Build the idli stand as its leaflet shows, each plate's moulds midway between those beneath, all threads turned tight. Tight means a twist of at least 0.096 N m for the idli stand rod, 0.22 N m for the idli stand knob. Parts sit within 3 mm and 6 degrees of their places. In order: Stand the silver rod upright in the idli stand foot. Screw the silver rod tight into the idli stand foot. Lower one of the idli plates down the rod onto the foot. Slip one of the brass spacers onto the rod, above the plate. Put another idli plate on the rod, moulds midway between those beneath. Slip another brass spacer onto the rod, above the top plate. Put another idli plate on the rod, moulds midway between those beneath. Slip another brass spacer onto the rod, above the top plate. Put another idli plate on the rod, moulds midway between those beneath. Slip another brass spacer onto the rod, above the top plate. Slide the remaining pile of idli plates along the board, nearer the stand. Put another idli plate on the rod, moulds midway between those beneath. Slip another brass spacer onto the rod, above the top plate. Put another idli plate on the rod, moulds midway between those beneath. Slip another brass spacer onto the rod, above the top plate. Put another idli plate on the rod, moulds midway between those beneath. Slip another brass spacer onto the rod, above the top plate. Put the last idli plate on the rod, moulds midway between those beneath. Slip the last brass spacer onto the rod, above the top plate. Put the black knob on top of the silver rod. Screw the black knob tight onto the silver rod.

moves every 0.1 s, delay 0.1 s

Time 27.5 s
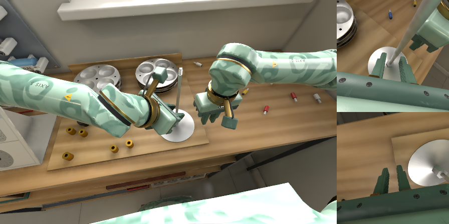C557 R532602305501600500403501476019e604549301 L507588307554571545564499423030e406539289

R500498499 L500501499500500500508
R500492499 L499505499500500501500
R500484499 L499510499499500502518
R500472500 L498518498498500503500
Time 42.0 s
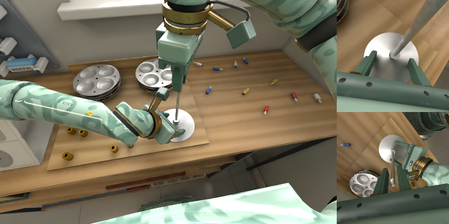C557 R506560306500600500463500407019e573531315 L506605305550576541564500423071e407549289

R500499499500487500500
R501499499500465500500
R501499500500451500500
R500500500500446500500
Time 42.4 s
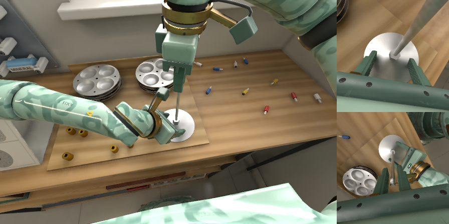C557 R506560306500600500487500401019e574529315 L506605305550576541564499423071e407549289

R500500500500445500500
R500499500501445500500
R500499500501445501500
R500499499500445500500e503492498
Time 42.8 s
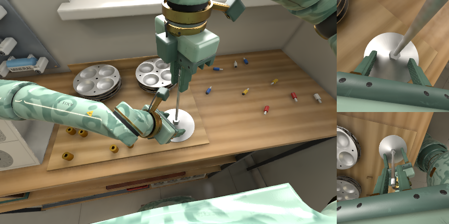C557 R506560306500600500564500423019e576523314 L506605305550576541564499423071e407549289

R500499499500446500500
R500500500500445500500
R501500500500446500500
R500499500500445500500
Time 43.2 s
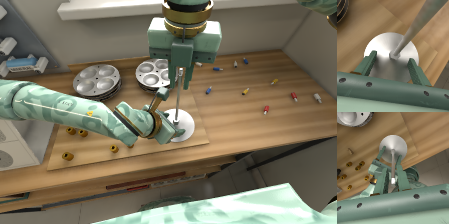C557 R506560306500600500600500497019e577519313 L506605305550576541564499423071e407549289

R500499499500445500500
R500500499500446500500
R500500500500445501500
R500499500500445501500
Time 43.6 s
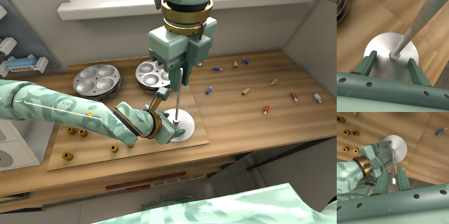C557 R506560306500600500569500572019e578514311 L506605305550576541564500423071e407549289

R501499500501446500500
R500499500501445500500
R500500499500446500500
R500500499500445500500
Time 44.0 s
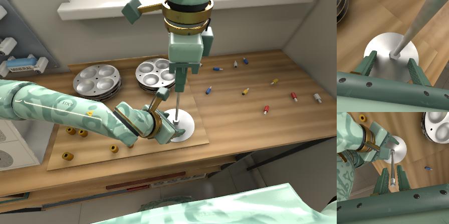C557 R506560306500600500493500600019e578511310 L506605305550576541564500423071e407549289

R500499500500445500500
R500499500500446500500
R500500500500446500500
R501500500500446500500
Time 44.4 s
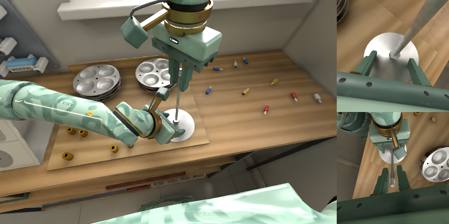C557 R506560306500600500421500561019e578508309 L506605305550576541564500423071e407549289

R500499500500445500500
R500499499500445500500
R500500499500458500500
R501500500500480500500
